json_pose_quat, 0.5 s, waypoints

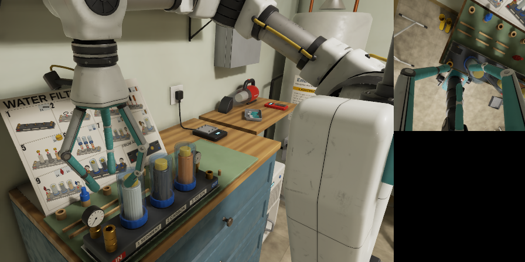R 340 199 181, 6 -3 -100, 5 -100 3, 47, tips 0 -30 199, 26 15 199, -26 15 199. Base. Camera -37 363 433, 66 -65 -38, -70 -71 2
{"arm": {"position": [0.340, 0.199, 0.181], "rotation": [0.015, 0.999, 0.026, 0.029], "gripper": 0.047, "thumb": [0.000, -0.030, 0.199], "index": [0.026, 0.015, 0.199], "middle": [-0.026, 0.015, 0.199]}, "base": [0.000, 0.000, 0.000]}

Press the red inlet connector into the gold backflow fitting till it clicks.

{"arm": {"position": [0.456, 0.032, 0.173], "rotation": [0.005, 1.000, 0.026, 0.006], "index": [0.026, 0.015, 0.200]}}
